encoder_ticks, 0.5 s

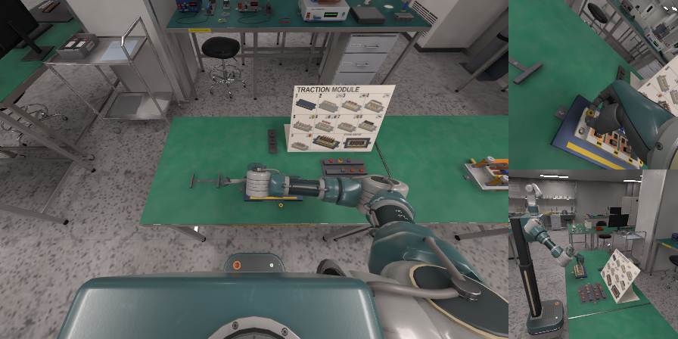R joints 45 31 -87 113 10 -82 86, 434 4 42, 0 0 -100, 100 1 0, 4, tips 15 32 124, 16 58 125, 6 44 68, -10 41 61, -22 40 55. Torso joints 785. Base. Head 0 60. Camera 120 -3 689, 50 0 -87, 0 -100 0
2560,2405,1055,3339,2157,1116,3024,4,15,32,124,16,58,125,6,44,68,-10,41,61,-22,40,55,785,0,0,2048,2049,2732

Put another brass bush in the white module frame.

2560,2405,1055,3339,2157,1116,3024,8,15,29,124,16,61,126,6,44,69,-10,41,62,-21,40,55,785,0,0,2048,2049,2732
